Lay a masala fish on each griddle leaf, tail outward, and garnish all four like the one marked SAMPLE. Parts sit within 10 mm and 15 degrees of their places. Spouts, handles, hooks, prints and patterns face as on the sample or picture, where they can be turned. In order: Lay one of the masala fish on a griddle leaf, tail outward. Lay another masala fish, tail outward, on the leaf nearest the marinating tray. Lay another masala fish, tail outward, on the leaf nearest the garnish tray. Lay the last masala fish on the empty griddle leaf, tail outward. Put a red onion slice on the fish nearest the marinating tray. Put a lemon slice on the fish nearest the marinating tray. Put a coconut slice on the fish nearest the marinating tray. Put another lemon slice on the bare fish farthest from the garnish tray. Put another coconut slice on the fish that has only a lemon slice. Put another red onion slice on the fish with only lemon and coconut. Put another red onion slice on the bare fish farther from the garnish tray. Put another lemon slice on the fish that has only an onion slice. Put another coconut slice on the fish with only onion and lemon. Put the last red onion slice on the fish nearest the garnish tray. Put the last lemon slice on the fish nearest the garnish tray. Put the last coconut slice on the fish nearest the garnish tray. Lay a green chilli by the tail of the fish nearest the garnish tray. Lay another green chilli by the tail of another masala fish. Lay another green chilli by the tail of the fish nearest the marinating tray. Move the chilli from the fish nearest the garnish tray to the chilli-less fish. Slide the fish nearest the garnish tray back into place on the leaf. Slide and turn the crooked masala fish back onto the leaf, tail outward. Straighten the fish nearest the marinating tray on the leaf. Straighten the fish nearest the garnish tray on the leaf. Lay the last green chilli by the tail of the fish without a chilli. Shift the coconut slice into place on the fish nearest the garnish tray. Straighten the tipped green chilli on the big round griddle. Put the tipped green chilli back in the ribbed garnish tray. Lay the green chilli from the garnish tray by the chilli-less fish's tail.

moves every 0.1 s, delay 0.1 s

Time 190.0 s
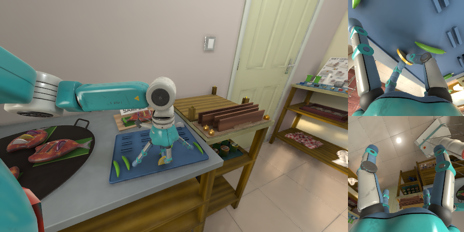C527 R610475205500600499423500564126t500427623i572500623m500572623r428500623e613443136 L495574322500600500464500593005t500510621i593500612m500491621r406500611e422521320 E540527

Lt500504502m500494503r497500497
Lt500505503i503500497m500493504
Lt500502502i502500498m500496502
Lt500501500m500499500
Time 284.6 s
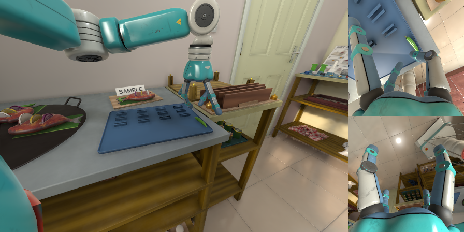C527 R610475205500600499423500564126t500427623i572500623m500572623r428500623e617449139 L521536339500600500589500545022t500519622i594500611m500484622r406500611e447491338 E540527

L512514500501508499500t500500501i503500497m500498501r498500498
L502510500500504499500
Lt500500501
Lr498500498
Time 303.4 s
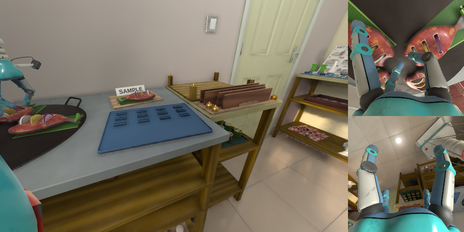C527 R610475205500600499423500564126t500427623i572500623m500572623r428500623e617449139 L379535341500600500588500548016t500515623i590500614m500485623r410500613e387426293 E540527

L470498528500465500500r496500497
L470499528500465500500r497500498
L470499528500465500500
L470499528500465500500
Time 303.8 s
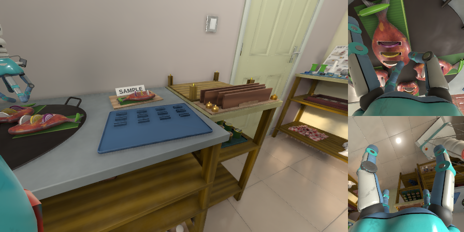C527 R610475205500600499423500564126t500427623i572500623m500572623r428500623e617449139 L366535354500600499550500587017t500515623i595500609m500485623r404500609e386434301 E540527

L470499528501465500500
L470500528501465500500
L470502527500465500500
L476508521500469501500
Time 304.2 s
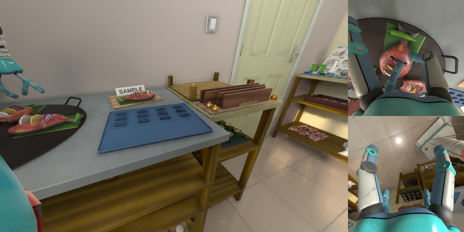C527 R610475205500600499423500564126t500427623i572500623m500572623r428500623e617449139 L353536366501600500498500600017t500515623i596500609m500485623r404500609e385448309 E540527

L484514514500475501500
L492513508501482501500
L497510503501489500500
L499504500500495500500
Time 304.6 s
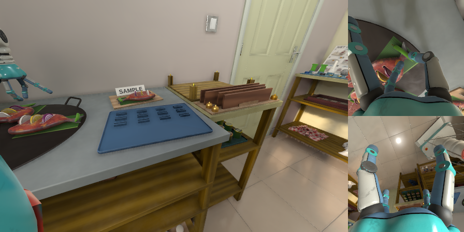C527 R610475205500600499423500564126t500427623i572500623m500572623r428500623e617449139 L347542372500600500463500593017t500515623i596500609m500485623r404500609e385465316 E540527

hold
hold
L499490500501500500500t500505500m500495500
L499481499t500513500m500487500
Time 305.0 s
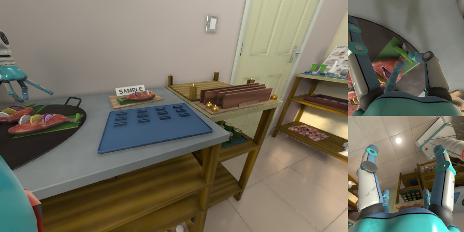C527 R610475205500600499423500564126t500427623i572500623m500572623r428500623e617449139 L347541372500600500462500592018t500516623i596500609m500485623r404500609e385464315 E540527

L497472494500498500500t500521500m500479500
L494468487500496500500t500522500m500477500
L485473471500491500500
L477482455500485500500
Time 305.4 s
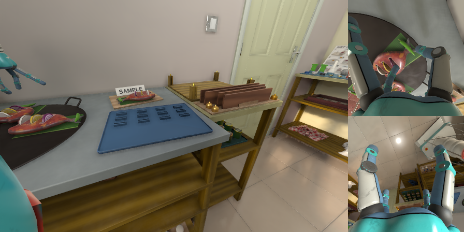C527 R610475205500600499423500564126t500427623i572500623m500572623r428500623e617449139 L345531368500600500457500590059t500537623i596500609m500465623r404500609e385456312 E540527

L473488448500483500500
L472492446500483500500e498477483
L472493446500483500500
L472494446500483499500
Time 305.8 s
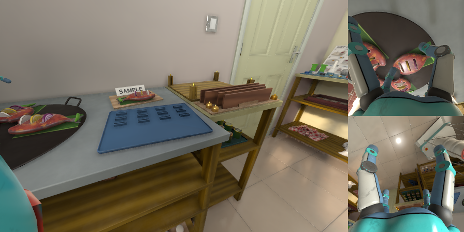C527 R610475205500600499423500564126t500427623i572500623m500572623r428500623e617449139 L333526345500600501435500576070t500542623i596500609m500459623r404500609e384441304 E540527

L471493446499483500500
L472493447499483500500
L472493446499483500500
L473494447500483500500e495514506
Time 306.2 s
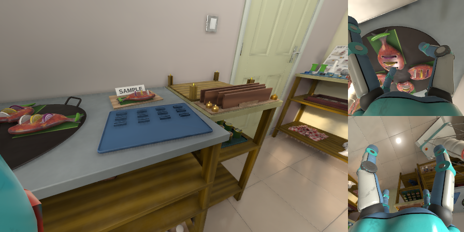C527 R610475205500600499423500564126t500427623i572500623m500572623r428500623e617449139 L319523318500600500415500553070t500542623i596500609m500459623r404500609e382439300 E540527

L474494450500484500500e494525513
L475494453500485500500
L477495459500487500500
L480496465500489500500e484530494
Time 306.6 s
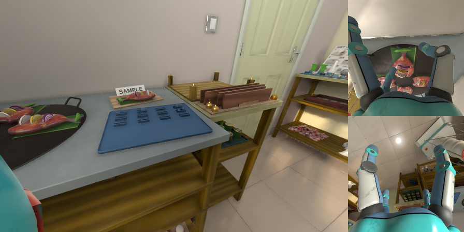C527 R610475205500600499423500564126t500427623i572500623m500572623r428500623e617449139 L309520299500600500406500535070t500542623i596500609m500459623r404500609e380448304 E540527

L485496473500491500500
L490496480500493500500
L495498490
hold
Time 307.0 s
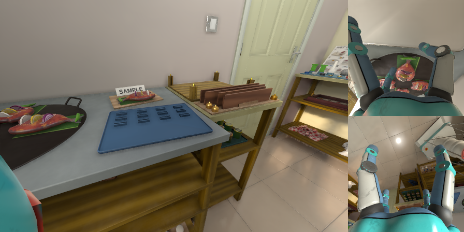C527 R610475205500600499423500564126t500427623i572500623m500572623r428500623e617449139 L303519288500600500403500523070t500542623i596500609m500459623r404500609e375458301 E540527

hold
hold
L504500507500499501500t500499500m500502500
L508501516t500490500m500510500
L514502525t500488500m500512500
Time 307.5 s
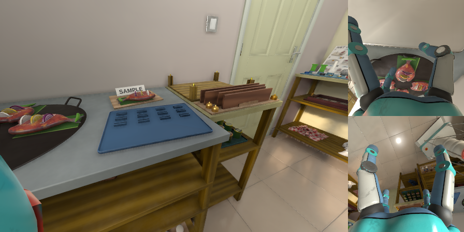C527 R610475205500600499423500564126t500427623i572500623m500572623r428500623e618449139 L304519289500600500403500523070t500542623i596500609m500459623r404500609e375457301 E540527

L518504532t500488500m500512500
L522505542t500488500m500512500
L526505548t500489500m500512500e516476507
L528505551t500488500m500512500e515482508
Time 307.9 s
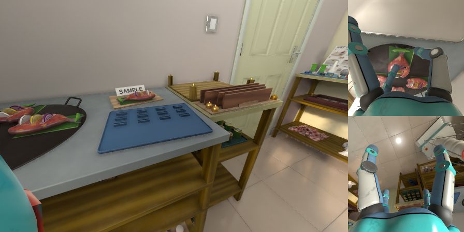C527 R610475205500600499423500564126t500427623i572500623m500572623r428500623e617449139 L312522304500600500403500522043t500528623i596500609m500471623r404500609e381447304 E540527

L530507554t500498499m500504498e513485505
L530507555t500494498i498500502m500509497r502500502
L528507552501504499500t500499500i501500500m500501500r500500499
L527506551500515500500t500496499i499500501m500505499r501500500
